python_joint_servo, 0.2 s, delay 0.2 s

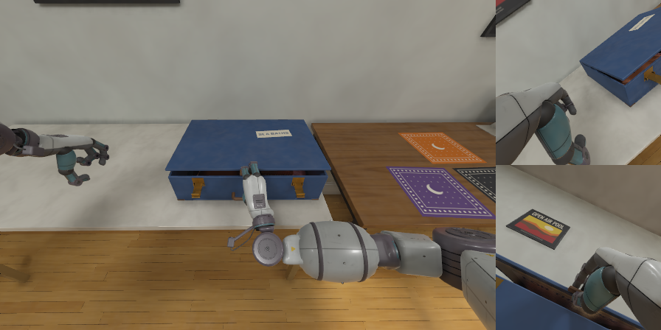R joints 72 39 -93 122 -64 -81 104, 647 3 185, 94 17 -30, 31 0 95, 5, tips 21 46 152, 30 71 154, 5 72 154. L joints 89 91 -69 118 74 -51 24, 611 484 231, 1 0 -100, -99 14 -1, 30, tips 24 -23 134, 24 -93 136, 9 -54 93. Torso joints 475. Base. Head 0 43. Camera 202 -1 642, 73 0 -68, 0 -100 0
right.servo_j([1.258, 0.688, -1.629, 2.131, -1.119, -1.418, 1.814])
right.gripper.move(0.005)
right.move_thumb(0.021, 0.046, 0.152)
right.move_index(0.030, 0.071, 0.154)
right.move_middle(0.005, 0.072, 0.154)
left.servo_j([1.555, 1.589, -1.211, 2.057, 1.297, -0.898, 0.422])
left.gripper.move(0.030)
left.move_thumb(0.024, -0.023, 0.134)
left.move_index(0.024, -0.093, 0.136)
left.move_middle(0.009, -0.054, 0.093)
torso.move(0.475)
base.move(0.000, 0.000, 0.000)
head.move(0.000, 0.750)

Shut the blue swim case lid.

right.servo_j([1.248, 0.680, -1.634, 2.109, -1.144, -1.418, 1.825])
right.gripper.move(0.000)
right.move_thumb(0.026, 0.057, 0.149)
right.move_index(0.029, 0.068, 0.153)
right.move_middle(0.006, 0.069, 0.153)
left.servo_j([1.554, 1.589, -1.212, 2.056, 1.298, -0.896, 0.421])
